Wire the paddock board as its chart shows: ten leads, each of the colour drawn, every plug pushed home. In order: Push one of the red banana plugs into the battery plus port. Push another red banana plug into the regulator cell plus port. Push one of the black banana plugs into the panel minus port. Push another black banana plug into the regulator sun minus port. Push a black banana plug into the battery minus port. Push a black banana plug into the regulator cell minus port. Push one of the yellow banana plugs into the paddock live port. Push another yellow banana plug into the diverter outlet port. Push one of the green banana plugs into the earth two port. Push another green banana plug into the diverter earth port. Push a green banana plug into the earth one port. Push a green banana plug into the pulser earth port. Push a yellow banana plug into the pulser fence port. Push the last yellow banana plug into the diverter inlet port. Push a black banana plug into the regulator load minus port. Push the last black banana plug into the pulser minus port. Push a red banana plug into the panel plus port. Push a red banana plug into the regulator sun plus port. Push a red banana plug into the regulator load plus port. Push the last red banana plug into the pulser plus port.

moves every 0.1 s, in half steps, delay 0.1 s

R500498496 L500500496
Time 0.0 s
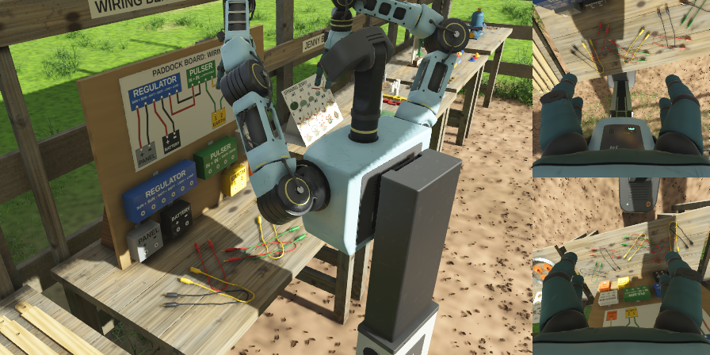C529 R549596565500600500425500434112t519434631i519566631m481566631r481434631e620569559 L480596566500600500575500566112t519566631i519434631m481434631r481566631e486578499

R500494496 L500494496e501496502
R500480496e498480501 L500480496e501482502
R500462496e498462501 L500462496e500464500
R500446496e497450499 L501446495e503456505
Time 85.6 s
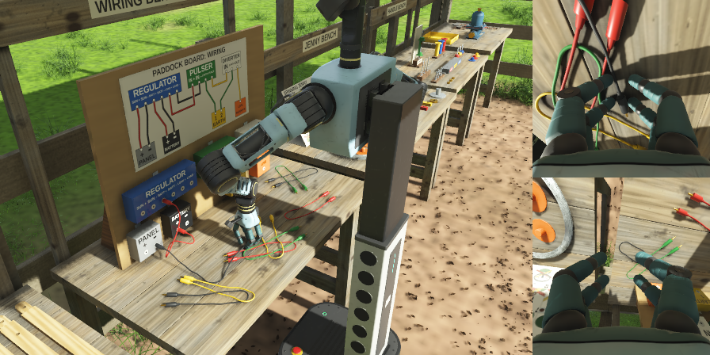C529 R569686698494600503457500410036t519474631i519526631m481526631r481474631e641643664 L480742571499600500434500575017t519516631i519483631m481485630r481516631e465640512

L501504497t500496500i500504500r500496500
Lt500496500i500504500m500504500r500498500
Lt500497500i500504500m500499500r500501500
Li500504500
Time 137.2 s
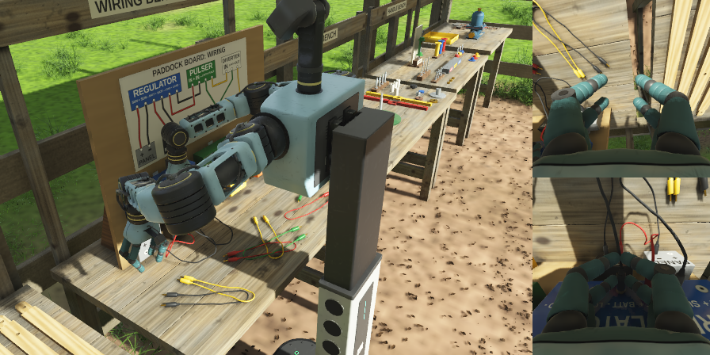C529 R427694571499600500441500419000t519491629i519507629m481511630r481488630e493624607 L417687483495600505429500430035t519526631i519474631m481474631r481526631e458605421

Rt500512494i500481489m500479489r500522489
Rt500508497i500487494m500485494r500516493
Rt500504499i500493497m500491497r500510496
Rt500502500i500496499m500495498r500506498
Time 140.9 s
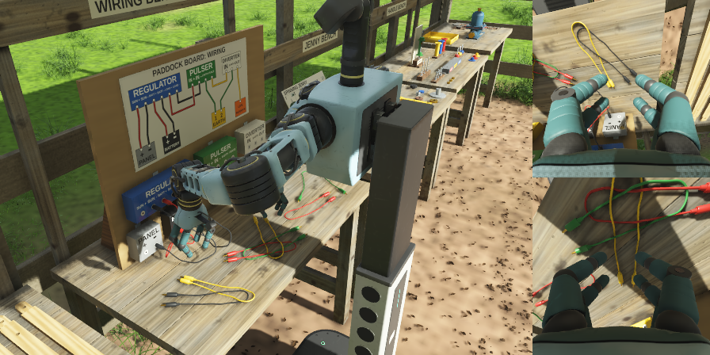C529 R505719585500600500402500479036t519474631i519526631m481526631r481474631e547636641 L449686497495600504428499430035t519526631i519474631m481474631r481526631e490605434

B493490499
hold
hold
hold
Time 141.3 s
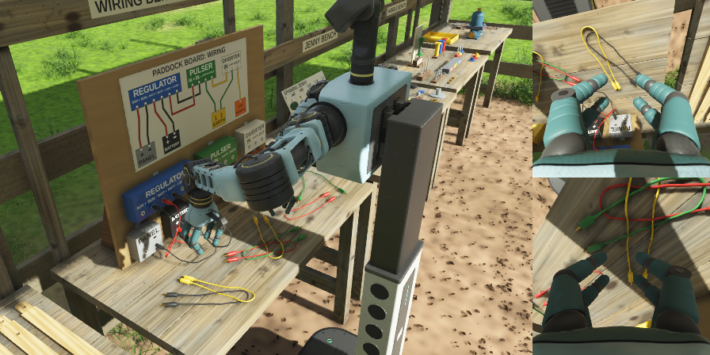C529 R506719585500600501402500479036t519474631i519526631m481526631r481474631e550636642 L450687497495600504428500430035t519526631i519474631m481474631r481526631e493605435

hold
hold
hold
hold
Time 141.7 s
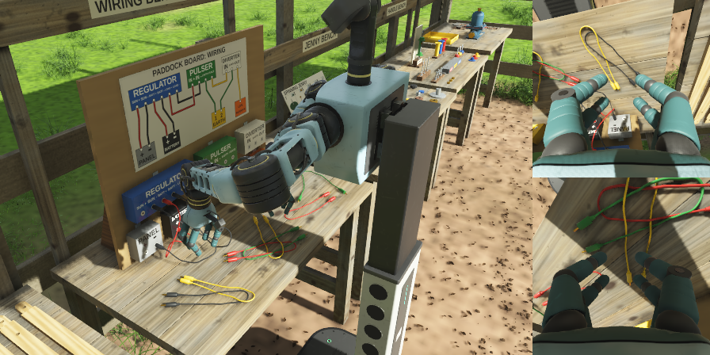C529 R507719585500600500402500479036t519474631i519526631m481526631r481474631e550636642 L452687498495600504428499430035t519526631i519474631m481474631r481526631e493605435

hold
R484500512
R469500526
R445502544
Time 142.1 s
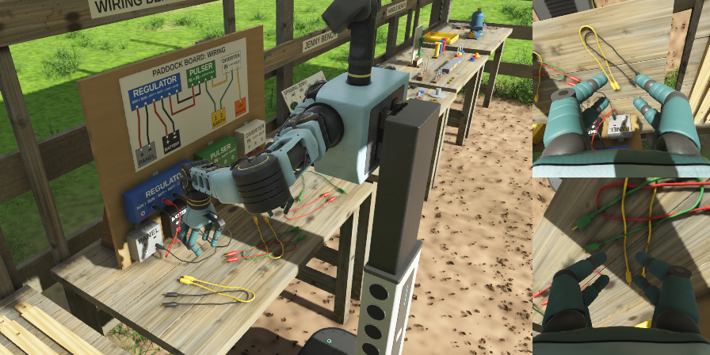C529 R503719588500600500402500479036t519474631i519526631m481526631r481474631e550636642 L451687497495600504428500430035t519526631i519474631m481474631r481526631e493605435

R429506556
R422514561
R426524556498502501500
R451536539
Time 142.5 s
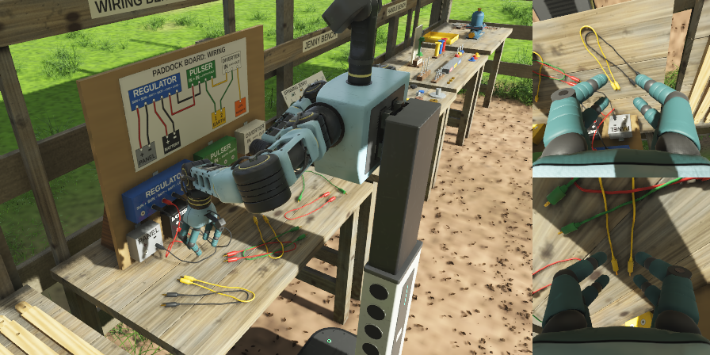C529 R490722597501600500402501479036t519474631i519526631m481526631r481474631e547636639 L451687498495600504428500430035t519526631i519474631m481474631r481526631e493605435

R476542522
R493532509
hold
hold
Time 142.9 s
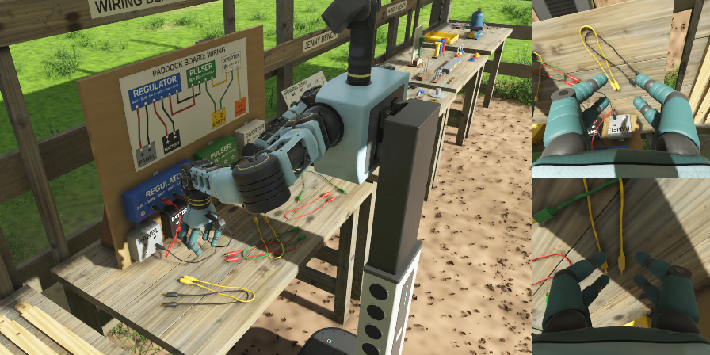C529 R488727599501600500402501480036t519474631i519526631m481526631r481474631e546639636 L451687497495600504428500430035t519526631i519474631m481474631r481526631e493605435

hold
hold
R503512498501500502500t500511500i500490500m500490500r500510500e494500494
R503526498t500505499i500493499m500492498r500508498
R502542496t500503500i500497500m500496500r500504500
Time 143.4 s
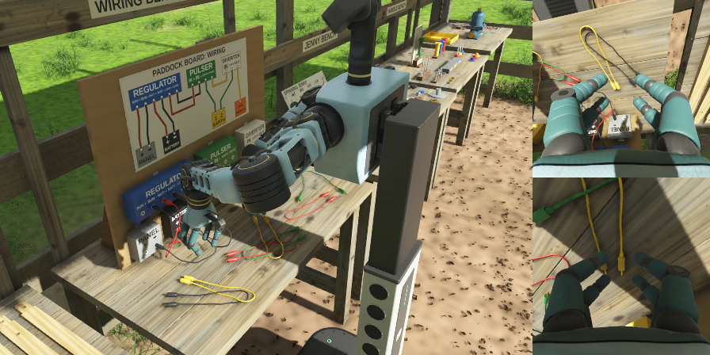C529 R488729599500600500402500480023t519480631i519520631m481520631r481480631e546640636 L451687497495600504428500430035t519526631i519474631m481474631r481526631e493605435

R502548496t500504500i500496500m500496500r500504500
R503550498
R502546499m500496500
R504538500t500507498i500490497m500489497r500511497
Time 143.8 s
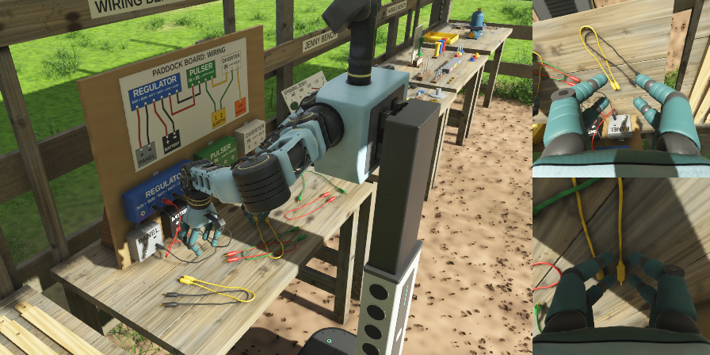C529 R488739598500600500402500480016t519484631i519516631m481516631r481484631e545644632 L451687497495600504428500430035t519526631i519474631m481474631r481526631e493605435

R503530501t500501500i500499500m500499500r500501500
R504520500
R503514501t500497501
R503508501
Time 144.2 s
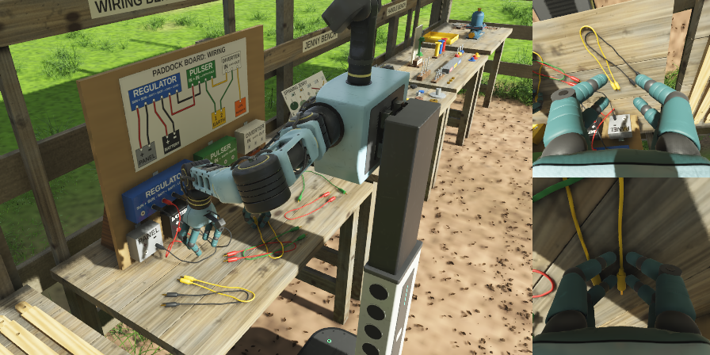C529 R488742598500600500402500480014t519485631i519515630m481515631r481485631e545646629 L451687497495600504428500430035t519526631i519474631m481474631r481526631e493605435

R503506501t500505500i500497500m500496500r500504500
Rt500504500
R503506501t500505500i500496500
R500508500i500496500m500501500r500499500
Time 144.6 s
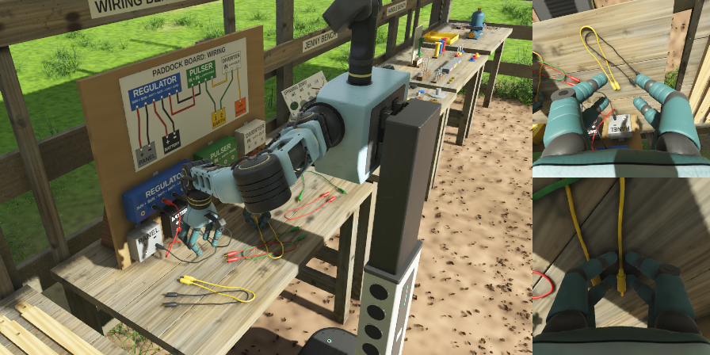C529 R488742598500600500402500480007t519489631i519512630m481513631r481486631e545646629 L451687497495600504428500430035t519526631i519474631m481474631r481526631e493605435

Rt500505498i500492497m500490496r500510496
Rt500511494i500483491m500480490r500520490
R501510502t500517491i500476486m500471485r500529485
R503508501m500473485
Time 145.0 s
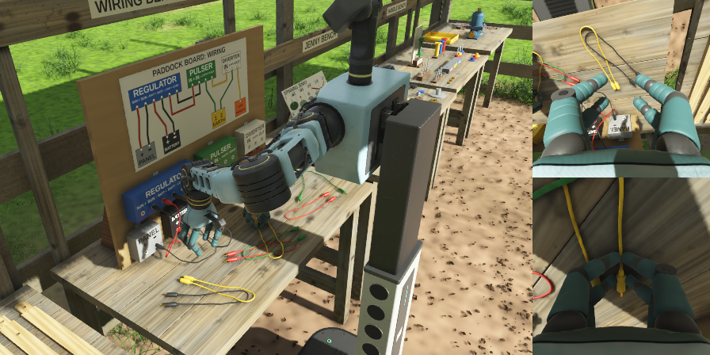C529 R488743598500600501402500480000t519492629i519508629m481511630r481488630e545647629 L451687497495600504428500430035t519526631i519474631m481474631r481526631e493605435

hold
hold
hold
R502478499
R504446495501500502500e499468529
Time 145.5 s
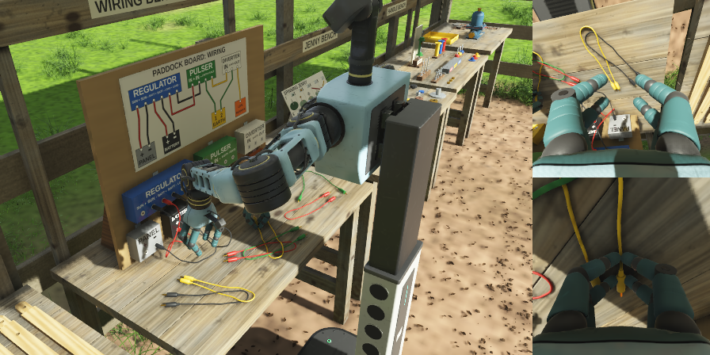C529 R488741598500600501402500480000t519492629i519507629m481511630r481488630e545647629 L451687497495600504428500430035t519526631i519474631m481474631r481526631e493605435

R510406478
R521382457
R531374428
R539376405499498498500
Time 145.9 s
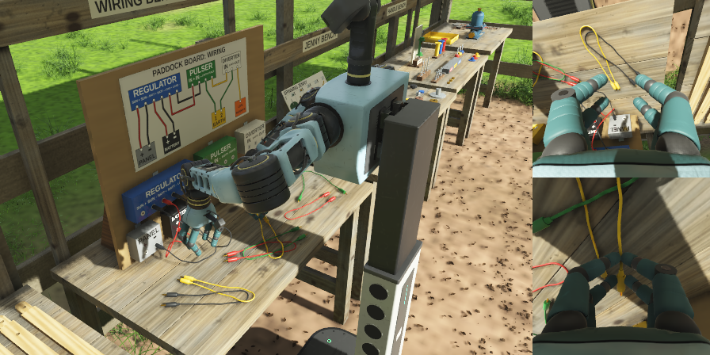C529 R490725592498600501402499480000t519492629i519507629m481511630r481488631e545638636 L451687498495600504428500430035t519526631i519474631m481474631r481526631e493605435

R544382390499494498500e474460495
R546382386499490498500e465458484
R545376396499486498500
R541366408499482498500
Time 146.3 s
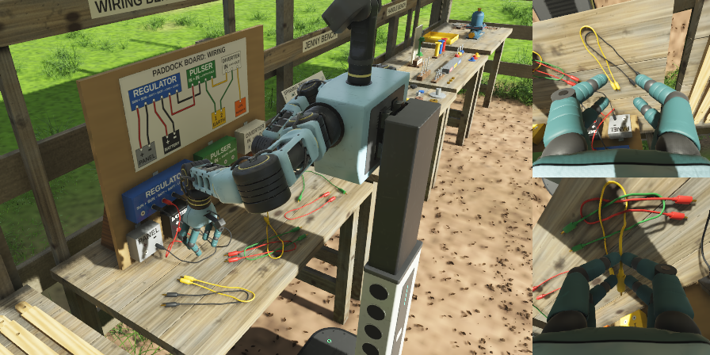C529 R498701572499600501403499474000t519492629i519507629m481511630r481488631e540631635 L451687497495600504428500430035t519526631i519474631m481474631r481526631e493605435

R536354427499478498500
R531344442499476498500
R525338460499476498500
R519334473501474497500e476426484
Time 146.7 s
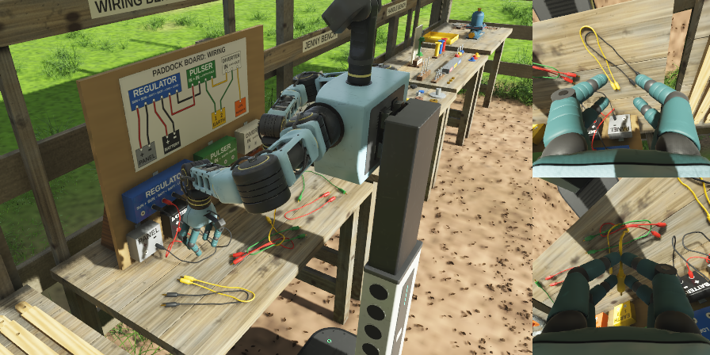C529 R503675562499600500408499461000t519492629i519507629m481511630r481488631e535622632 L451687497495600504428500430035t519526631i519474631m481474631r481526631e493605435

R516332484501474497500e482418490
R511332491501474497500e488412488
R511332496500476500500e496394489
R509332499500478500500e507374489
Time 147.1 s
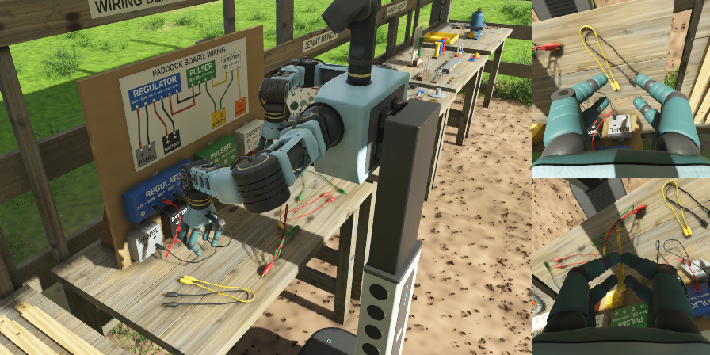C529 R504647561499600500415499448000t519492629i519507629m481511630r481488631e533607631 L451687497495600504428500430035t519526631i519474631m481474631r481526631e493605435

R509342499500480500500e517370485
R507358500499484498500e522384482
R506384499499488498500e524404481
R504412500499492498500e521428485
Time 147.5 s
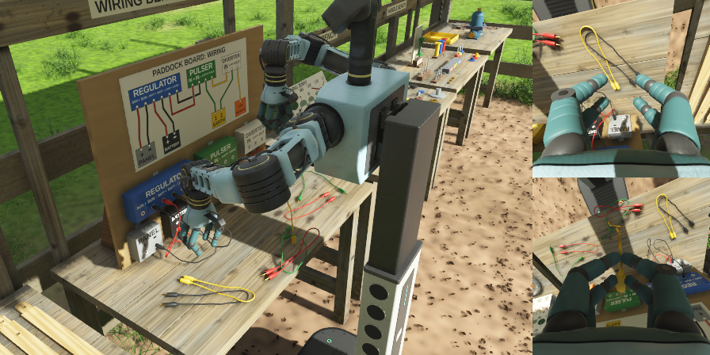C529 R505623560499600500420499440000t519492629i519507629m481511630r481488631e536586628 L451687497495600504428500430035t519526631i519474631m481474631r481526631e493605435

R504448500e514454489
hold
hold
hold
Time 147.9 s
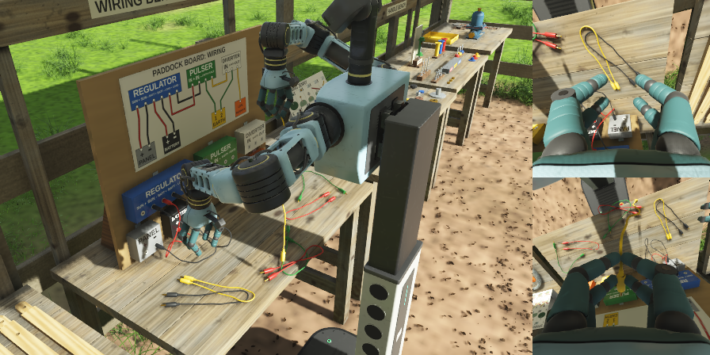C529 R505619560500600500420500439000t519492629i519507629m481511630r481488631e538581627 L451687497495600504428500430035t519526631i519474631m481474631r481526631e493604435

hold
hold
hold
hold
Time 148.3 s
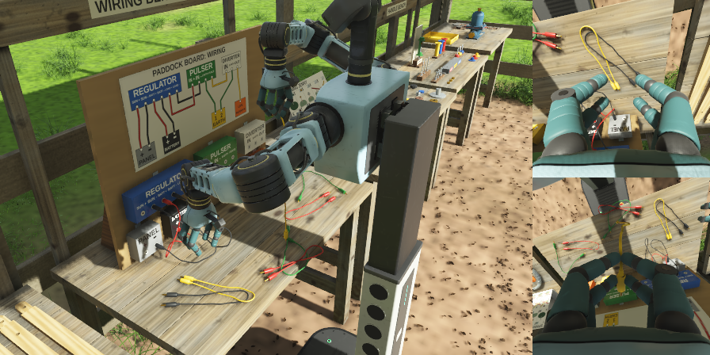C529 R505619560500600500420500440000t519492629i519507629m481511630r481488631e538581627 L451687497495600504428500430035t519526631i519474631m481474631r481526631e493604435

hold
hold
hold
hold
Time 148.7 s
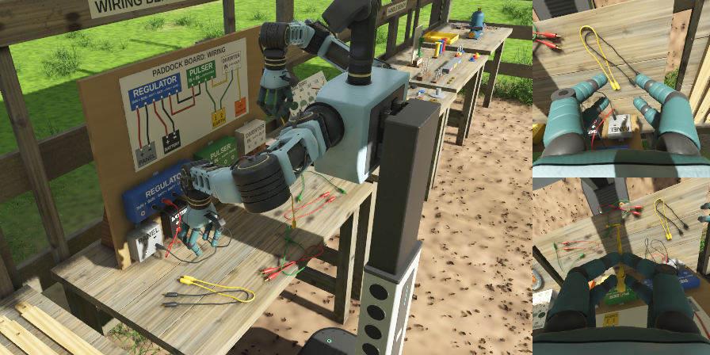C529 R505619560500600500420500439000t519492629i519508629m481511630r481488631e538581627 L451687497495600504428500430035t519526631i519474631m481474631r481526631e493604435

hold
hold
hold
hold
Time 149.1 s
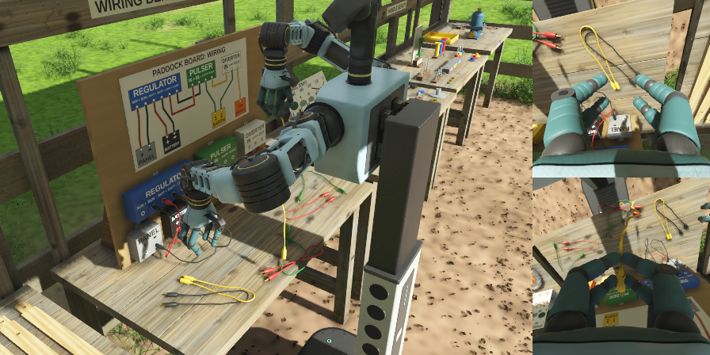C529 R505619560500600500420500440000t519492629i519508629m481511630r481488631e538581627 L451687497495600504428500430035t519526631i519474631m481474631r481526631e493604435

hold
hold
hold
hold
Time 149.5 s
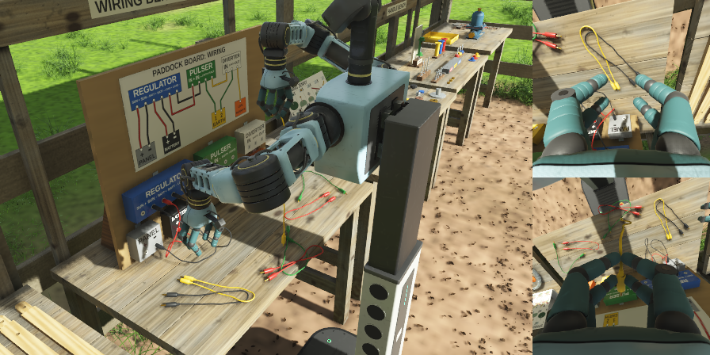C529 R505619560500600500420500440000t519492629i519508629m481511630r481488631e538581627 L451687497495600504428500430035t519526631i519474631m481474631r481526631e493604435

hold
hold
hold
hold
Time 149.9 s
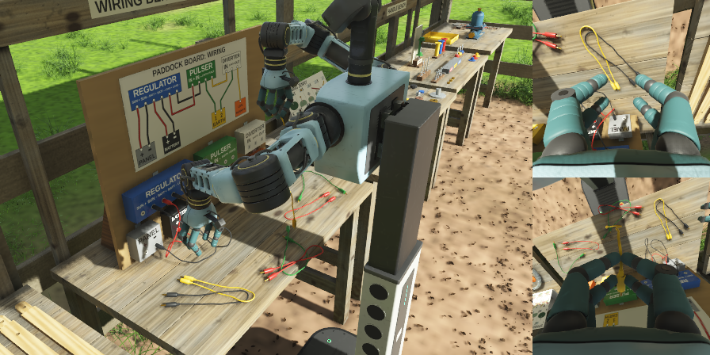C529 R505619560500600500420500440000t519492629i519508629m481511630r481488631e538581627 L451687497495600504428500430035t519526631i519474631m481474631r481526631e493604435

hold
hold
hold
hold
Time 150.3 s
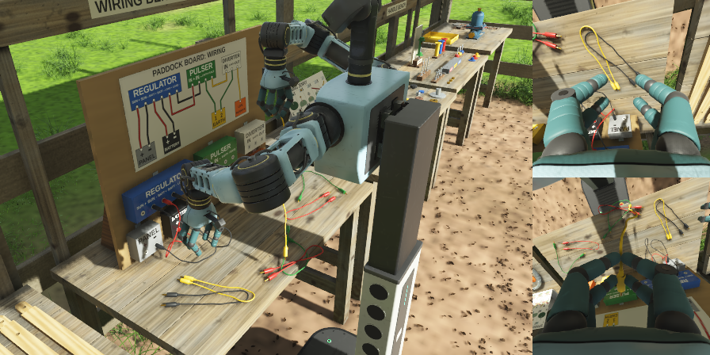C529 R505619560500600500420500440000t519492629i519508629m481511630r481488631e538581627 L451687497495600504428500430035t519526631i519474631m481474631r481526631e493604435

hold
hold
hold
hold
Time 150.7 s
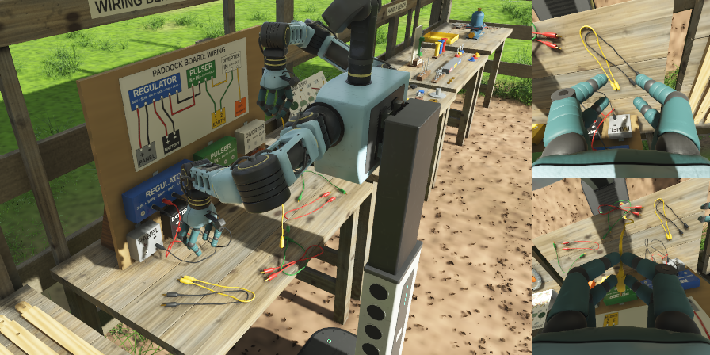C529 R505619560500600500420500440000t519492629i519508629m481511630r481488631e538581627 L451687497495600504428500430035t519526631i519474631m481474631r481526631e493604435

hold
hold
hold
hold
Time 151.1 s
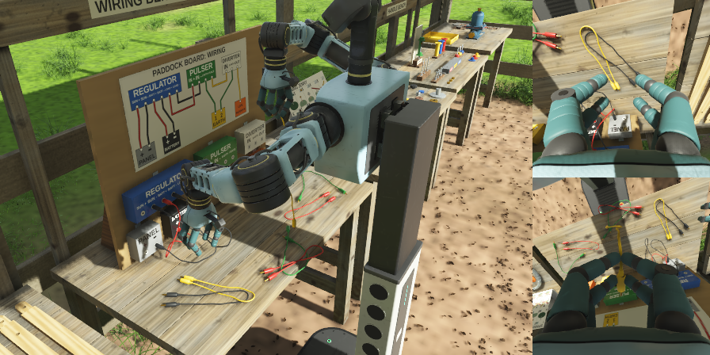C529 R505619560500600500420500440000t519492629i519508629m481511630r481488631e538581627 L451687497495600504428500430035t519526631i519474631m481474631r481526631e493604435

hold
hold
hold
hold
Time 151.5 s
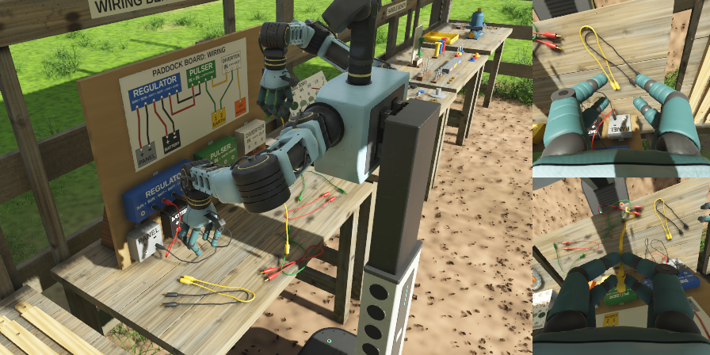C529 R505619560500600500420500440000t519492629i519508629m481511630r481488631e538581627 L451687497495600504428500430035t519526631i519474631m481474631r481526631e493604435

hold
hold
hold
hold
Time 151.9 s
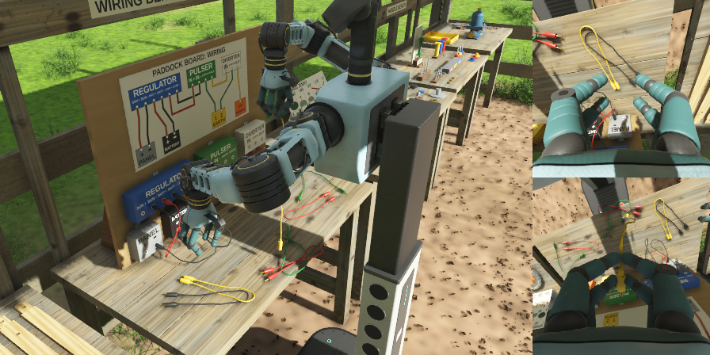C529 R505619560500600500420500440000t519492629i519508629m481511630r481488631e538581627 L451687497495600504428500430035t519526631i519474631m481474631r481526631e493604435

hold
hold
hold
hold
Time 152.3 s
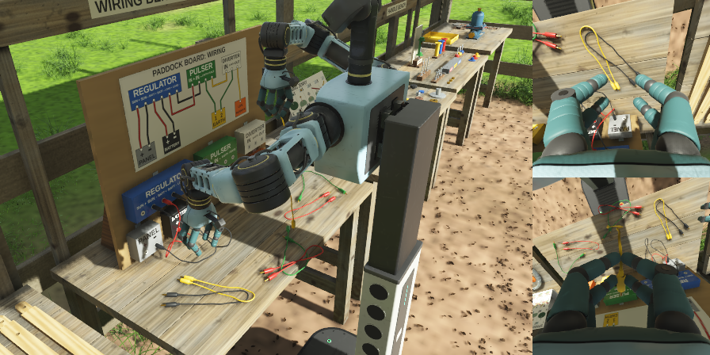C529 R505619560500600500420500440000t519492629i519508629m481511630r481488631e538581627 L451687497495600504428500430035t519526631i519474631m481474631r481526631e493604435

hold
hold
hold
hold
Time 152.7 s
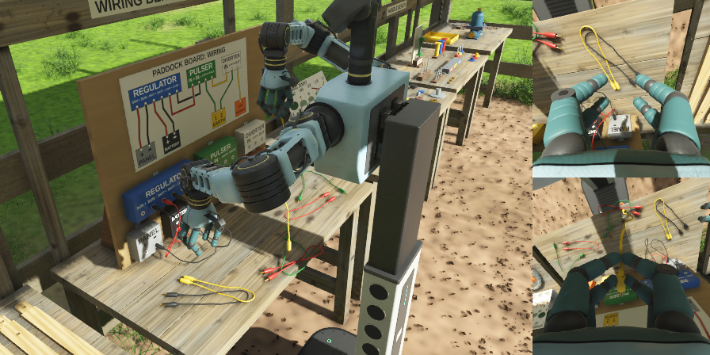C529 R505619560500600500420500440000t519492629i519508629m481511630r481488631e538581627 L451687497495600504428500430035t519526631i519474631m481474631r481526631e493604435

hold
hold
hold
hold
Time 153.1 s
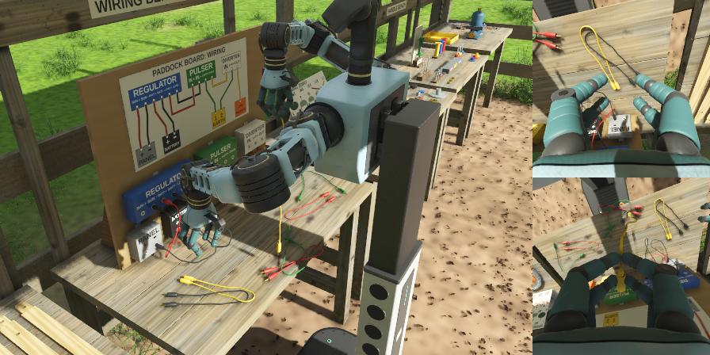C529 R505619560500600500420500440000t519492629i519508629m481511630r481488631e538581627 L451687497495600504428500430035t519526631i519474631m481474631r481526631e493604435

hold
hold
hold
hold
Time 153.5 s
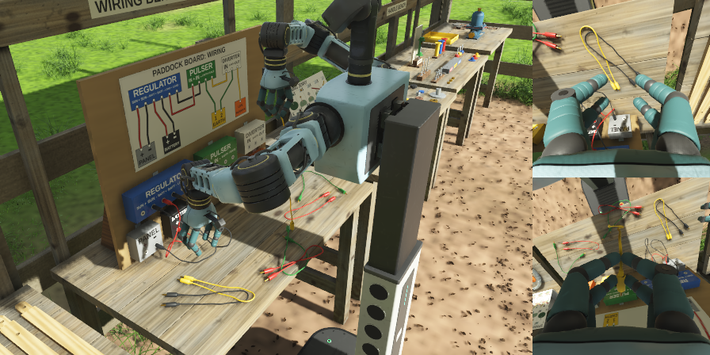C529 R505619560500600500420500440000t519492629i519508629m481511630r481488631e538581627 L451687497495600504428500430035t519526631i519474631m481474631r481526631e493604435

hold
hold
hold
hold
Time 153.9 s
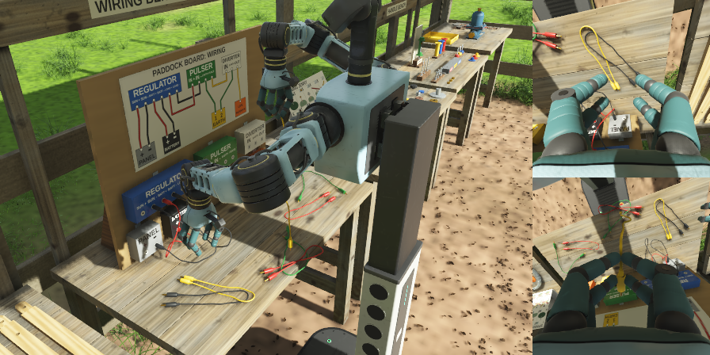C529 R505619560500600500420500440000t519492629i519508629m481511630r481488631e538581627 L451687497495600504428500430035t519526631i519474631m481474631r481526631e493604435

hold
hold
hold
hold
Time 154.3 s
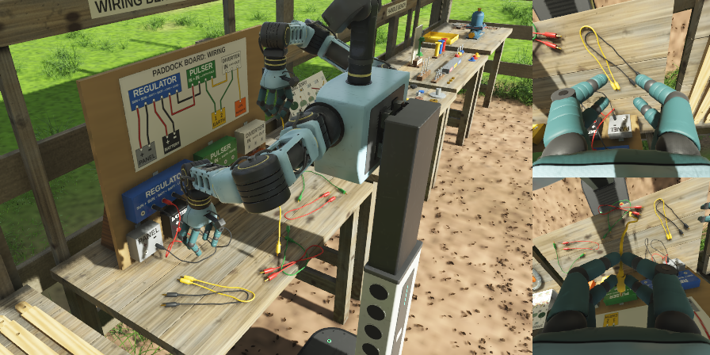C529 R505619560500600500420500440000t519492629i519508629m481511630r481488631e538581627 L451687497495600504428500430035t519526631i519474631m481474631r481526631e493604435

hold
hold
hold
hold
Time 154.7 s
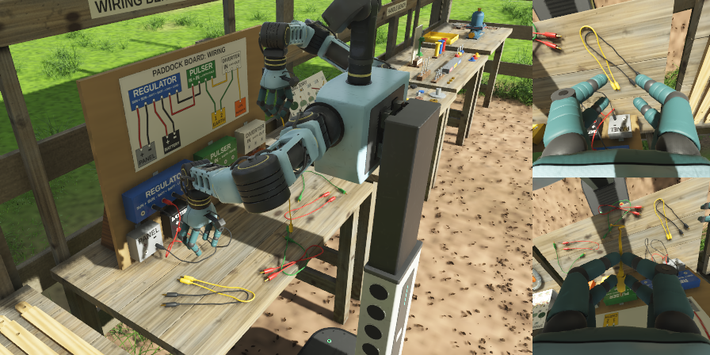C529 R505619560500600500420500440000t519492629i519508629m481511630r481488631e538581627 L451687497495600504428500430035t519526631i519474631m481474631r481526631e493604435

hold
hold
hold
hold
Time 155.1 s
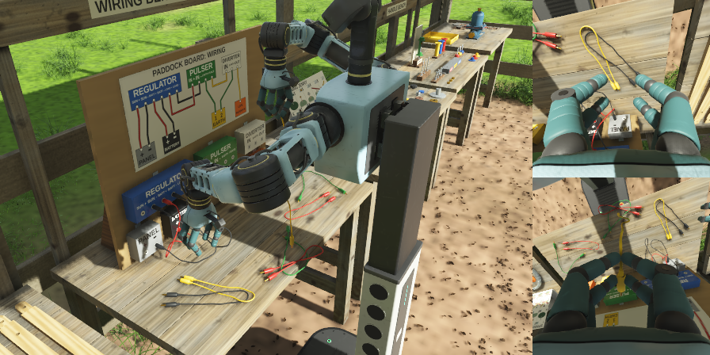C529 R505619560500600500420500440000t519492629i519508629m481511630r481488631e538581627 L451687497495600504428500430035t519526631i519474631m481474631r481526631e493604435

hold
hold
hold
R505502504
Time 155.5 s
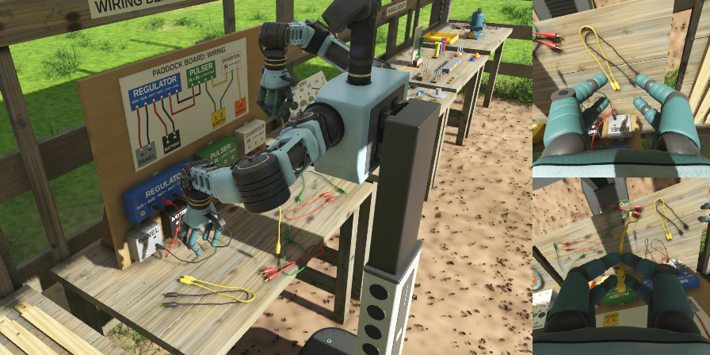C529 R505619560500600500420500440000t519492629i519508629m481511630r481488631e538581627 L451687497495600504428500430035t519526631i519474631m481474631r481526631e493604435

R507516519
R509538539500498500500
R514564566502496499500
R517586587503494501500
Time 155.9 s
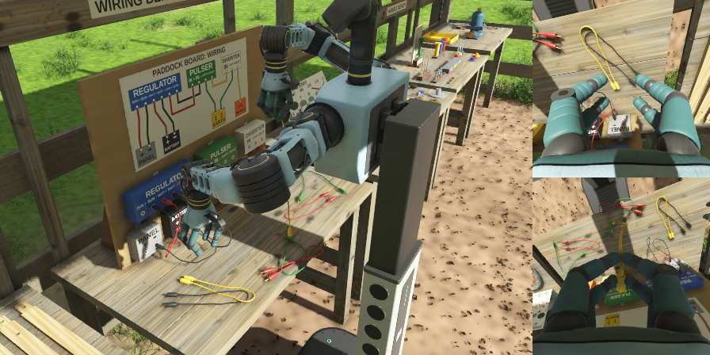C529 R506627568500600500421500438000t519492629i519508629m481511630r481488631e540584633 L451687497495600505428500430035t519526631i519474631m481474631r481526631e493604435

R521602602503494501500
R523610609501492502500
R524614611500492500500e574568577
R523616612501492502500e583560569
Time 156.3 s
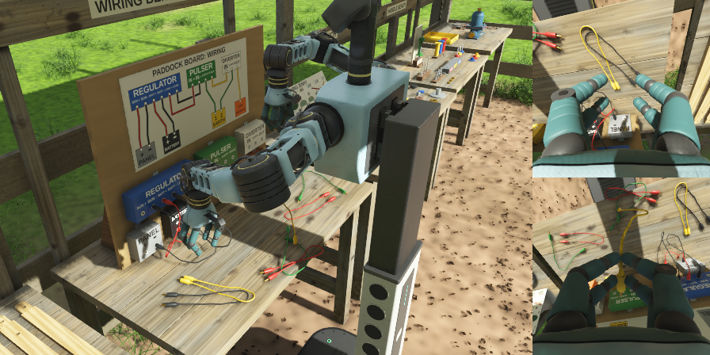C529 R508643584499600500424499435000t519492629i519508629m481511630r481488631e551596647 L451687498495600505428500430035t519526631i519474631m481474631r481526631e493604435

R524616614503490501500e587560560
R524614614503490501500e588560550
R524614614503490501500e590556542
R522616615503490501500
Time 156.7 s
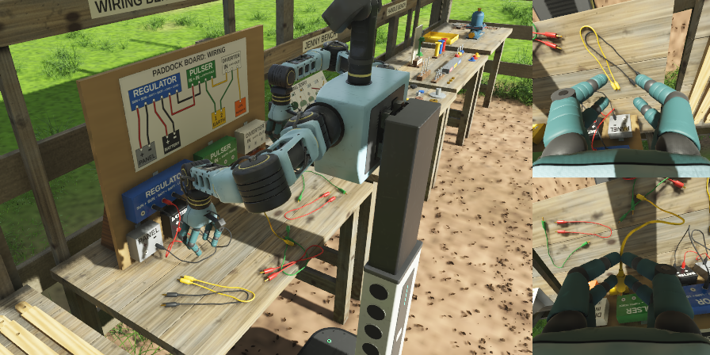C529 R512666606499600501428499431000t519492629i519508629m481511630r481488631e566606657 L451687497495600505428500430035t519526631i519474631m481474631r481526631e493604435

R522616615503490501500
R522616615504490502500
R523616617504490502500
R523616617504490502500
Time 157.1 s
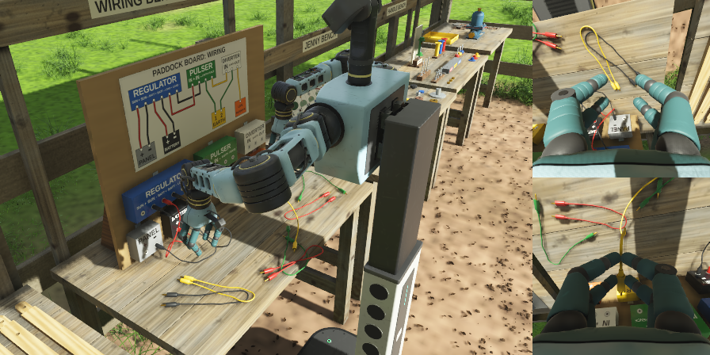C529 R514684623498600501432500427000t519492629i519508629m481511630r481488631e580615661 L451687498495600505428500430035t519526631i519474631m481474631r481526631e493605435

R521616618504490502500e548528502
R520616616502490503500
R519616617502490503500
R519616617503490501500
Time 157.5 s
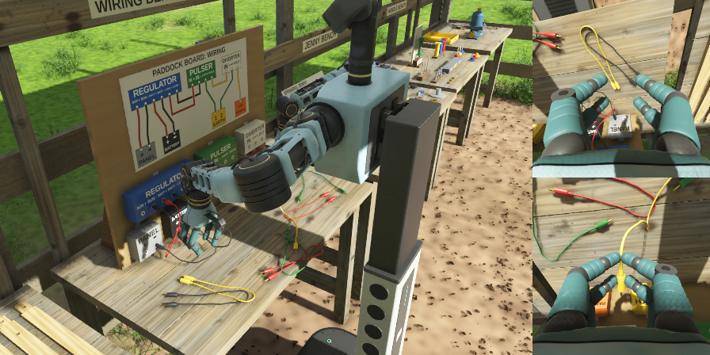C529 R518704643497600501437499423000t519492629i519508629m481511630r481488631e587620661 L451687498495600504428500430035t519526631i519474631m481474631r481526631e493605435

R517614618504492502500
R512610618504494502500
R495596612502494503500
R474576604
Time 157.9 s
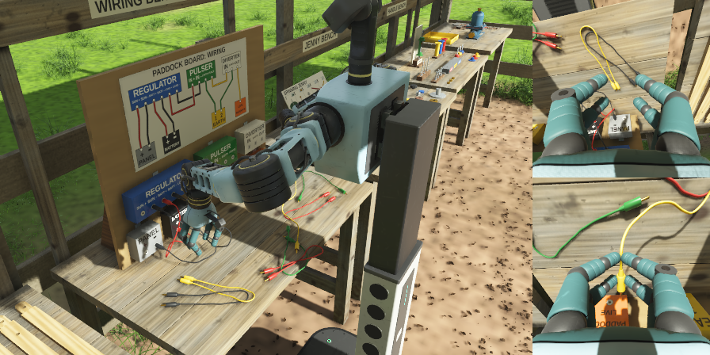C529 R520724663497600502440500420000t519492629i519508629m481511630r481488631e585627659 L451687498495600504428500430035t519526631i519474631m481474631r481526631e493605435

R455548585504496502500
R448524561e430524481
R459508534m500474486
R476498514
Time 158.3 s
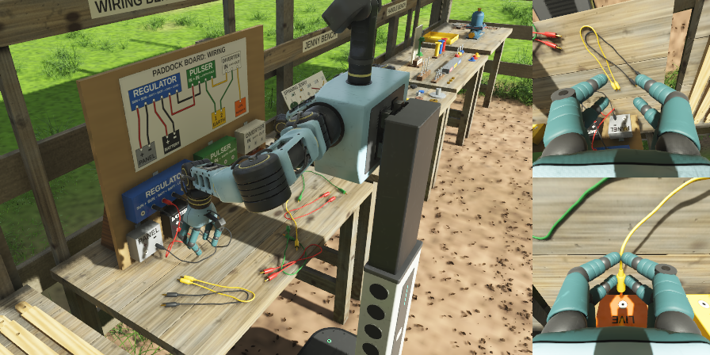C529 R512731675497600502442500419000t519492629i519508629m481511630r481488631e575632656 L451687498495600504428500430035t519526631i519474631m481474631r481526631e493605435

R491496505
hold
hold
hold
